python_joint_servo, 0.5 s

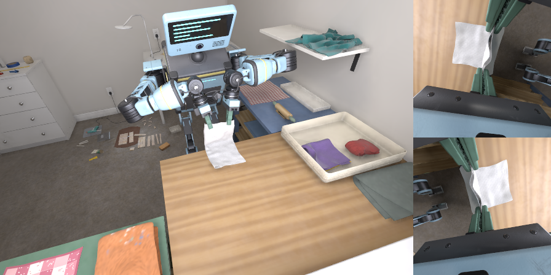R joints 124 26 -74 113 84 -93 -6, 482 -39 904, 21 19 -96, 98 0 21, 3. L joints 142 30 -95 114 95 -76 -8, 483 55 903, 20 -19 -96, -98 1 -20, 3. Torso joints 282. Base. Camera 1275 -209 1488, -77 14 -63, 25 96 -8
right.servo_j([2.167, 0.457, -1.291, 1.966, 1.473, -1.621, -0.097])
right.gripper.move(0.003)
left.servo_j([2.486, 0.532, -1.657, 1.985, 1.665, -1.318, -0.139])
left.gripper.move(0.003)
torso.move(0.282)
base.move(0.000, 0.000, 0.000)

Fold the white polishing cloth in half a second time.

right.servo_j([2.085, 0.311, -1.305, 1.422, 1.632, -1.667, -0.443])
right.gripper.move(0.001)
left.servo_j([2.309, 0.370, -1.654, 1.396, 1.887, -1.454, -0.566])
left.gripper.move(0.000)
torso.move(0.284)
